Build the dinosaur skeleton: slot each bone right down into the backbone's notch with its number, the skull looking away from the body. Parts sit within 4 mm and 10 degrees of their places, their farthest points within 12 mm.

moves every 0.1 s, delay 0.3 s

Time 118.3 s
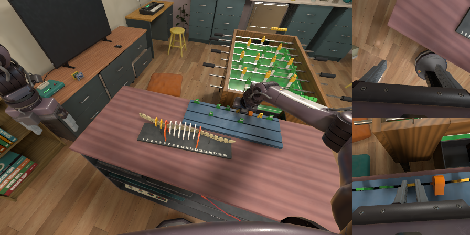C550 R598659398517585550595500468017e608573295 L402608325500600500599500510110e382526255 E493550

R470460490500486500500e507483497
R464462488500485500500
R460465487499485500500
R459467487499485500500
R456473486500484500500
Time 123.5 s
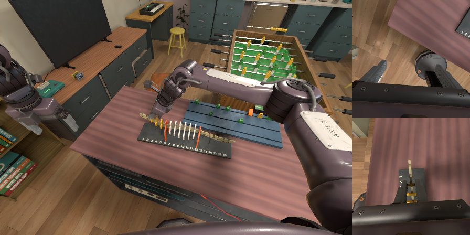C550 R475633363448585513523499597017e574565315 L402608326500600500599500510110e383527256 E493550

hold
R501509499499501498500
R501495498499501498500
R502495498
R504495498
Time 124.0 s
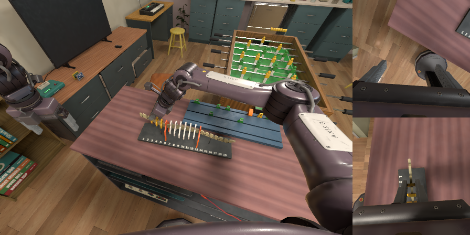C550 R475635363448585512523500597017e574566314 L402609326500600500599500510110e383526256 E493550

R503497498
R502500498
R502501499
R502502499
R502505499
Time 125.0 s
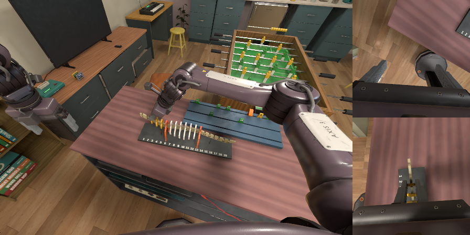C550 R476635363449585513523500597017e574566314 L402608326500600500599500510110e383526255 E493550

R502501499499499499515
hold
hold
R501498498
R501497498
R501493498
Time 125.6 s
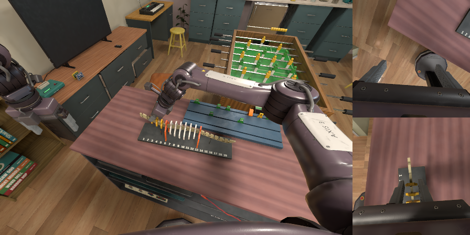C550 R476636363450586511523500597032e574566314 L402609326500600500599500510110e383526255 E493550

R502489499500501500500
R506487500500503500500
R513487501500506500500
R525491502500510500500
R536495504500514500500
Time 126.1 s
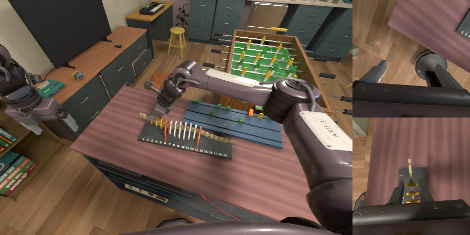C550 R476633362450586512523500597032e574564314 L402608325500600500599500510110e383526255 E493550

R545498505500516500500
R550499505500516500500
R552500506501515500500
R553500506501515500500
R553499506500515500500
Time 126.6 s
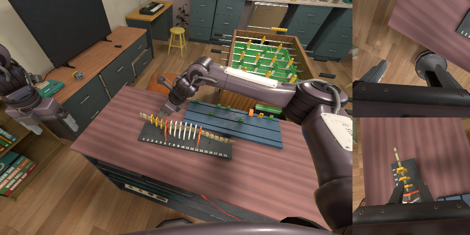C550 R491629364454586522543500590032e587564310 L402608325500600500599500510110e383526255 E493550

R552499506500515500500e528496481
R552499506500516500500e525495481
R552499506500516500500e524495480
R552499505500515500500e521498480
R552499506500515500500e518499481
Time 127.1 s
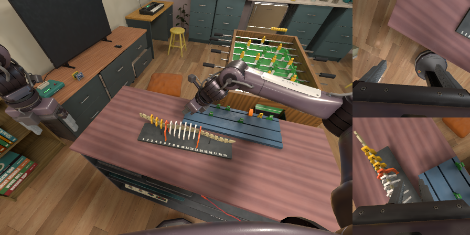C550 R520629368462585535568500574032e606564299 L402608326500600500599500510110e383526255 E493550

R553499506500516500500e517496481
R552499506500516500500e516497481
R551499506500516500500e512498484
R552499506500516499500
R552499506501515499500
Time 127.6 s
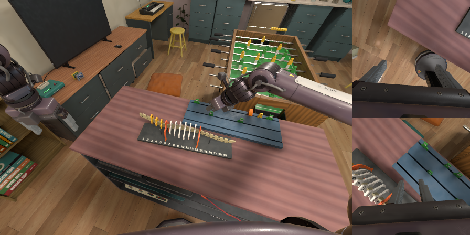C550 R549629372474585545587500550032e619561287 L402608326500600500599500510110e382526255 E493550

R552500506501515500500
R552504506500516500500
R551509505500516500500
R550515505500515499500
R550518505500514499500
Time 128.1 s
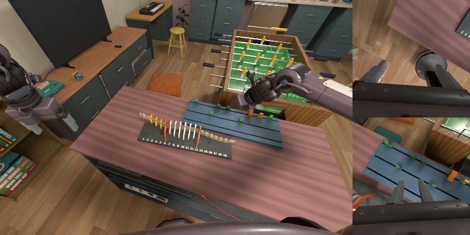C550 R577629375489585551598499522032e625560277 L402608326500600500599500510110e382526255 E493550

R548521505501514500500
R547522505501515500500
R544520504500515500500
R539518503500515499500
R528513502501512499500
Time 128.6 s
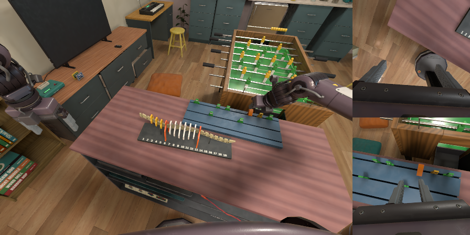C550 R605638379504585552600499493032e627561273 L402608326500600500599500510110e382526255 E493550

R516507501501508500500
R507502500500504500500
hold
hold
hold
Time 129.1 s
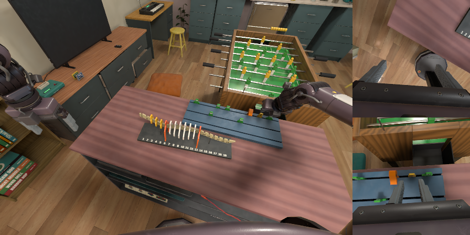C550 R624647381516585550595499470032e625564275 L402608326500600500599500510110e382526255 E493550

hold
hold
R499499498e498496505
R498498498e498496505
Re498502503
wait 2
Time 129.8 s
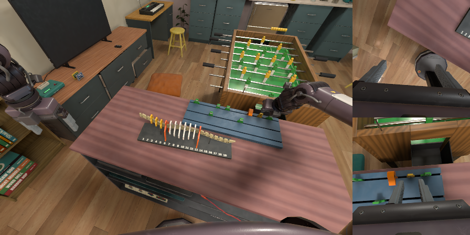C550 R624647381517585549595499469032e625563275 L402608326500600500599500510110e382526255 E493550

hold
R501506503
R502515507
R503522511501501500500
R503525513
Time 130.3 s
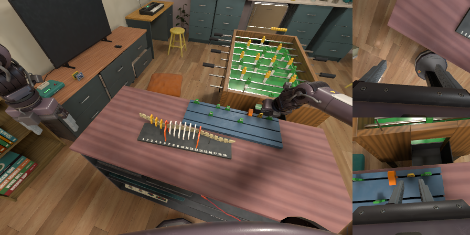C550 R624647381517585550595499469032e625564275 L402608326500600500599500510110e382526255 E493550

R503523512
R503517509500500500468
R502510505
R501504501
hold
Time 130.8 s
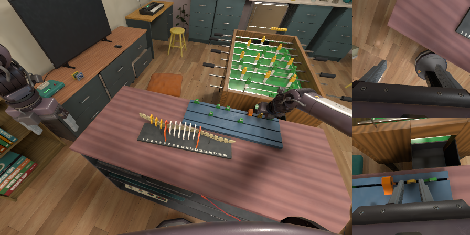C550 R626659387517585550595499468032e620569282 L402608326500600500599500510110e382526255 E493550

R500499499
hold
hold
hold
hold
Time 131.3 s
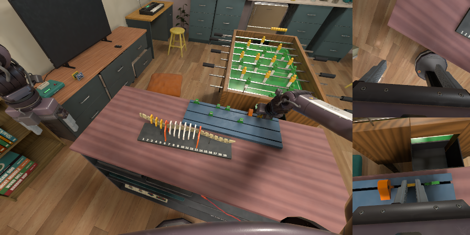C550 R627662389517585550595499468017e618571285 L402608326500600500599500510110e382526255 E493550

R499493499
R499485499
R498473498500499500500
R495463497500498501500
R486457496500494500500
R475457495500489500500
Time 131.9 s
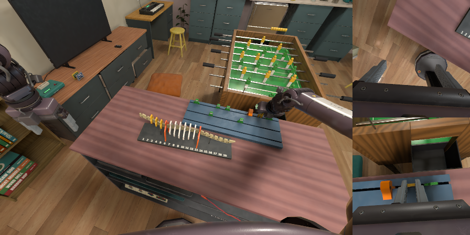C550 R626658389517585550595499468017e618570284 L402608326500600500599500510110e382526255 E493550

R466459493500487500500
R460462492500487500500
R457464492500487500500e502488499
R456466493500488500500
R454469492500487501500
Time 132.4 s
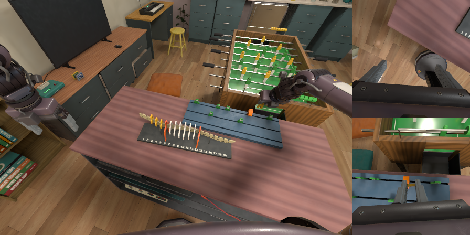C550 R614635387509585553599500485017e624562278 L402608326500600500599500510110e382526255 E493550

R452474491499486501500
R449483490499485500500
R446492490500485500500
R446497490500485500500
R446499490500485500500
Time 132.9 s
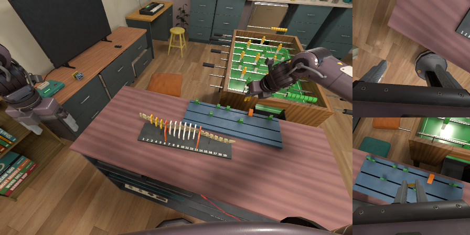C550 R589619383495585553599500510017e624558278 L402608326500600500599500510110e382526255 E493550

R446499490500485500500
R446499490500484500500e486499519
R447499490500484501500
R447499490500485501500
R447500489500485500500
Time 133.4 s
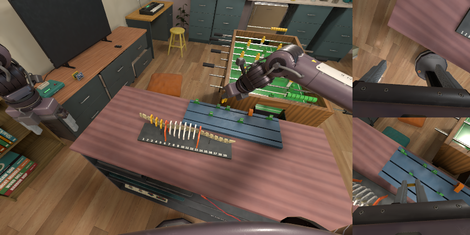C550 R559618378480585549592499538017e620559285 L402608326500600500599500510110e382526255 E493550

R447500489500484500500
R447499490500484500500
R447499490500485500500
R447499490500485500500
R447499490500485501500e468497521
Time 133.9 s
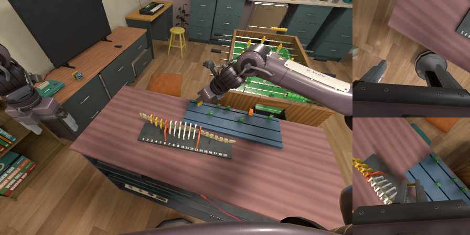C550 R529618373466585540577500564017e611559296 L402608326500600500599500510110e383526255 E493550

R447499489500484501500
R447499489500484500500
R447499489501485500500
R449499489501485500500
R453500490500485500500
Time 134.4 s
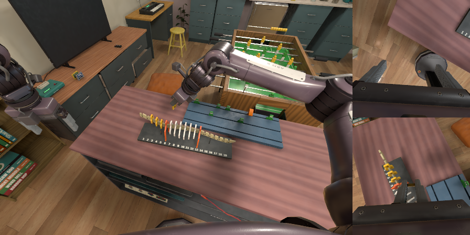C550 R499618368456585528554500584017e594558307 L402608326500600500599500510110e383526255 E493550

R459499491500485501500
R471499493500488501500
R484498496500492500500
R494499498500496500500
hold
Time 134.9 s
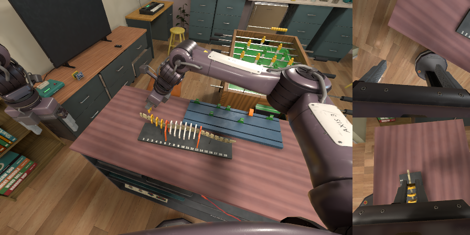C550 R473618364450585515528500596017e574557315 L402608325500600500599500510110e383526255 E493550

hold
R501499498
R501500498
R502506499
R503512500
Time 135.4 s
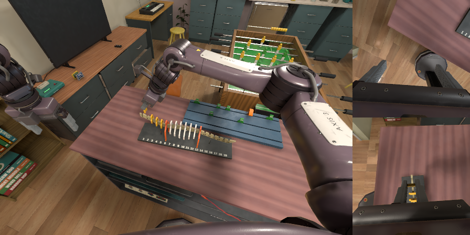C550 R470618364449585512523500597017e569556315 L402608325500600500599500510110e383526255 E493550

R503513500
R503512499
R502512499
R501511498
R501509498
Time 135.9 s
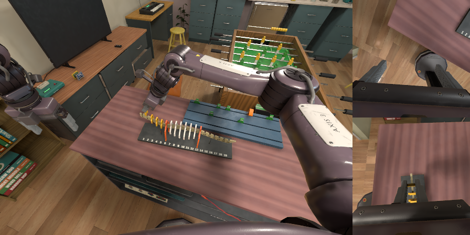C550 R470623364449585512523500597017e569558315 L402608325500600500599500510110e383526255 E493550

R501507498
R501507499
R500506499
R500507499
R501506498
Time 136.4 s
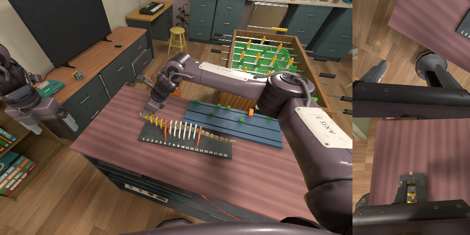C550 R470628364449585512523500597017e569561315 L402608326500600500599500510110e383526255 E493550

R501506498
R501506498
R501504498
hold
hold
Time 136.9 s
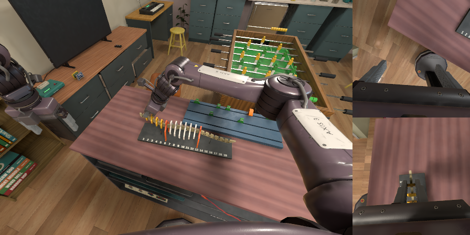C550 R470631364449585512523500597017e568563315 L402608326500600500599500510110e383526255 E493550

R501502498500500500511
R501500498500500500515
hold
hold
hold
R502497499
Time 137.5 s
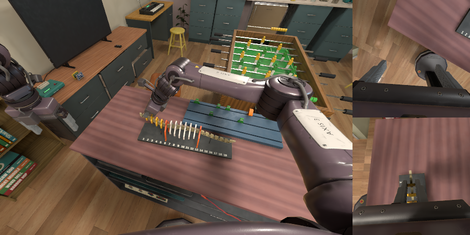C550 R470631364449585513523499597017e569563315 L402608326500600500599500510110e383526255 E493550

R502493499
R502489499
R505486501500503500500
R510486503500507500500
R519491506500512500500
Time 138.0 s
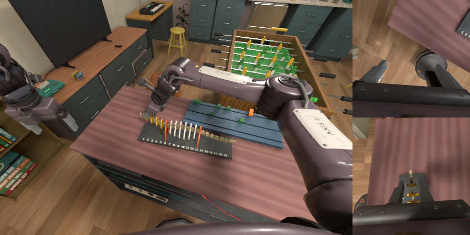C550 R470631364449585513523500597032e569563315 L402608325500600500599500510110e383526255 E493550

R528497509500516500500
R536499512500518501500
R539499514500518501500
R540500514500518500500
R540500513500518500500
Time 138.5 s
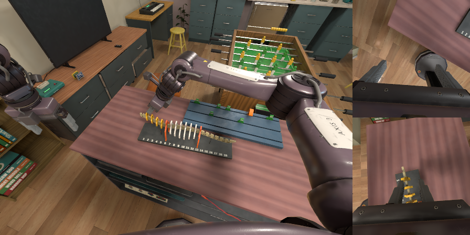C550 R478626367452585521539500592032e576561314 L402608325500600500599500510110e383526255 E493550

R540499514500518500500
R540499514500517500500
R541499514500517500500
R541500514500518500500
R540500514500518500500
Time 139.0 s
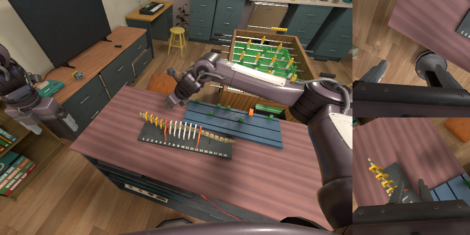C550 R499626375461585536569500573032e589563309 L402608325500600500599500510110e383526255 E493550

R540500514500518500500
R541500514500518499500
R540503513500518499500
R540509514500518500500
R540514514500518500500
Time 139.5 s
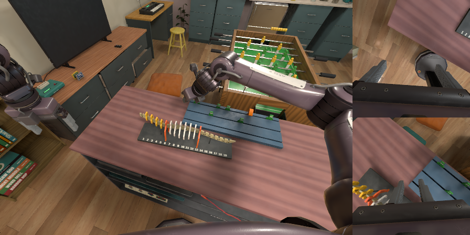C550 R521626383476585547589500545032e598563305 L402608326500600500599500510110e383526255 E493550

R541519514500518500500
R540524513500518500500
R540526513501518500500e498506500
R539524513501518500500
R536522512500518500500
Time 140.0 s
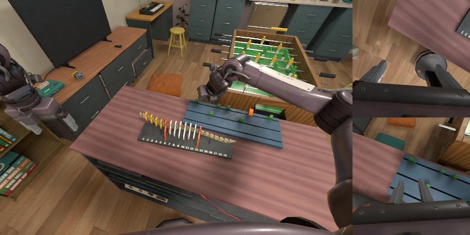C550 R543632391493585552599500512032e601565302 L402608326500600500599500510110e383526255 E493550

R531519510500517500500
R522513507501514500500
R514508503501510499500
R506503500
R502500499500501500500
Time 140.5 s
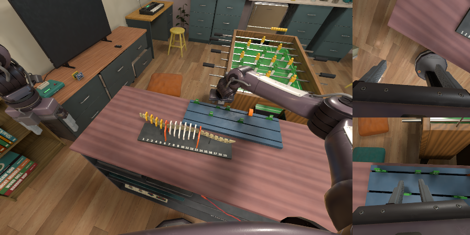C550 R563646398511585551598500478032e599569303 L402608325500600500599500510110e382526255 E493550

hold
hold
hold
hold
R501499499
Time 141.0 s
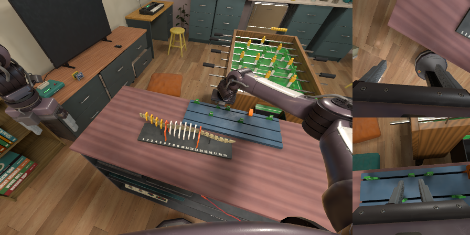C550 R567648400516585550595500469032e598571303 L402608325500600500599500510110e382526255 E493550

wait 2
R502506502
R504513507
R504520511
R504523513
R504521511
R504516508500500500468
R502509504
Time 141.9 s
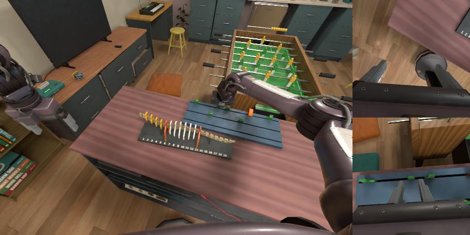C550 R568654403516585550595500469032e594573305 L402608326500600500599500510110e382526255 E493550

R501504501
hold
hold
hold
hold
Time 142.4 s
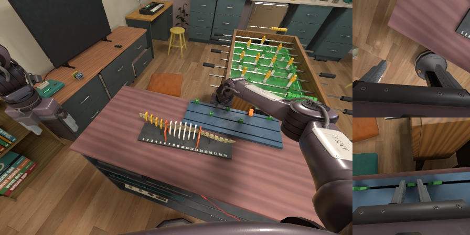C550 R570662408516585550595500469018e588576307 L402608325500600500599500510110e382526255 E493550

hold
R501493499
R501485499
R501473498
R500463496500497500500
R500458491500492500500
R500459485500487500500
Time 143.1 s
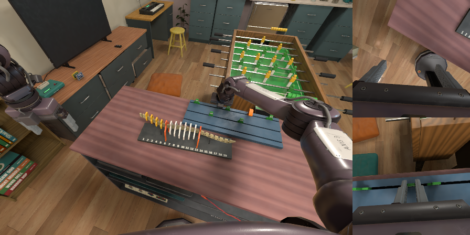C550 R570659408516585550595500469017e589575307 L402608325500600500599500510110e383526255 E493550

R500467479500483500500
R499478474500481500500
R499489471500481501500
R498497471499481501500
R498500472499481500500
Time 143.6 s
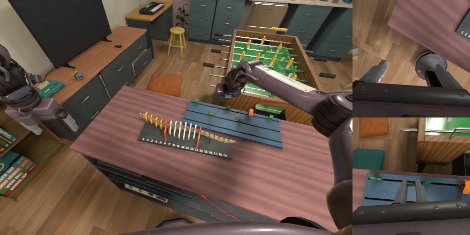C550 R570639402507585553599500487017e603566301 L402608325500600500599500510110e382526255 E493550

R498501471500482500500
R498500471500482500500
R499499471500481500500
R499499471500481501500
R499500471500481501500
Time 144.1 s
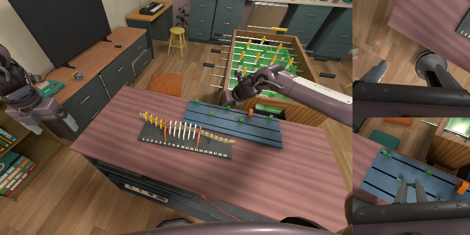C550 R568636387488585552597500523017e617564288 L402608326500600500599500510110e382526255 E493550

R498500471500481500500
R498499471500481500500
R498499471499482500500
R498500471499482500500
R498500471500481500500
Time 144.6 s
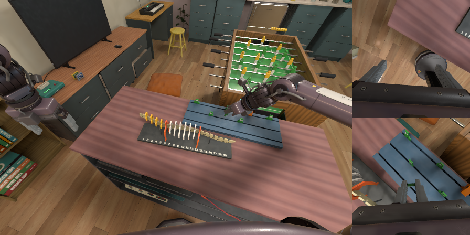C550 R567636371470585544583500556017e625561277 L402608326500600500599500510110e382526255 E493550

R499499471500481500500
R499499471500482500500
R498500471500481500500
R499500473500481500500
R499499476499482500500
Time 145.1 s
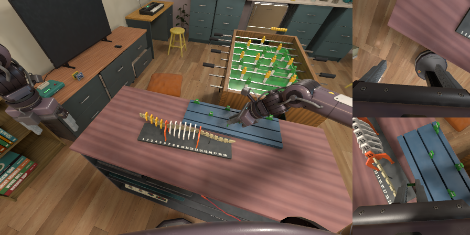C550 R566636356457585531558500582017e629559268 L402608326500600500599500510110e382526255 E493550

R499499483499486500500
R499499490500490500500
R499500494500494500500
hold
R500499499
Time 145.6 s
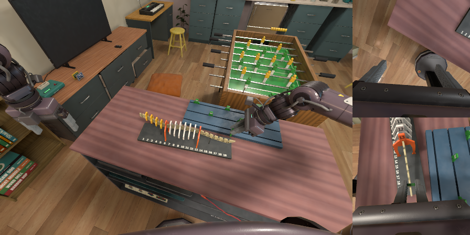C550 R566636343449585515528500596017e630558265 L402608326500600500599500510110e382526256 E493550

hold
R500500499
R500506499
R501512499
R501514499
R500514499
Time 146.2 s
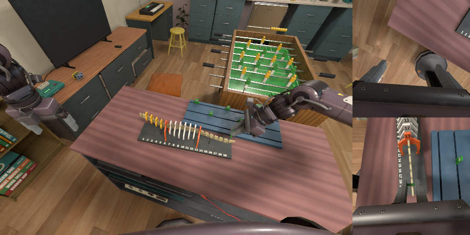C550 R565636342449585512523500597017e630559266 L402608326500600500599500510110e382526255 E493550

R500512499
R500511499501501500500
R500509498
R500507499
R500507499
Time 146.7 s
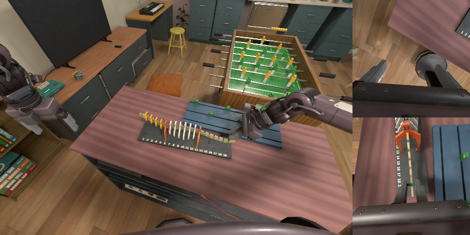C550 R566644342448585512523500597017e629560267 L402608326500600500599500510110e382526255 E493550

R499507499
R500506499e498499506
R500506499
R501506499
R501507499
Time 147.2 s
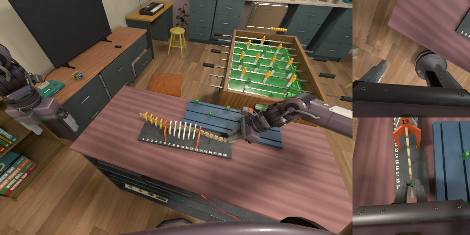C550 R565648342448585513524500597017e629561268 L402608326500600500599500510110e382526256 E493550

hold
hold
hold
R501502499499500499511
R500500499499500499515
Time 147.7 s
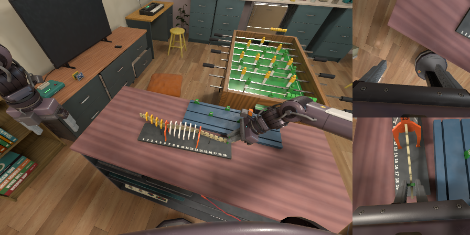C550 R566650342448584513523499597017e629561269 L402609326500600500599500510110e383527256 E493550

hold
hold
hold
R500497499
R500492499
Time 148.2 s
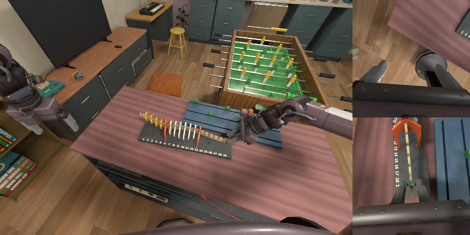C550 R565651341449585512523500597031e629561269 L402609326500600500599500510110e382527256 E493550

R500487499
R499482500500503500500
R498480503500507500500
R497485508500512500500
R496493511500516500500
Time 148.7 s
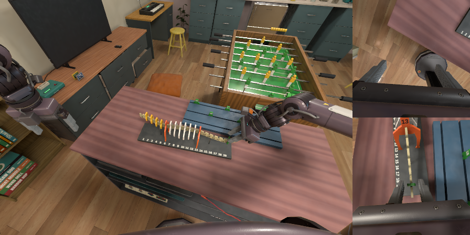C550 R565647342449585513524500597032e629561268 L402609326500600500599500510110e382527255 E493550

R496497514500518500500
R495499516501518500500
R494500517501518500500
R494500516500518500500
R495499516500518500500
